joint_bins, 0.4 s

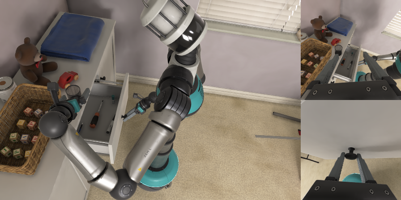R joints -31 14 -18 95 -146 16 -3, 250 -67 93, 63 40 -66, 11 -89 -43, 38. L joints 27 59 4 113 -65 87 -17, 367 186 585, 22 -82 -52, -86 -41 29, 80. Torso joints 364. Camera 58 597 1199, 5 -61 -79, -97 -22 10

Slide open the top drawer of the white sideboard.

94 142 121 137 144 97 112 90 129 128 128 127 128 128 128 255 128
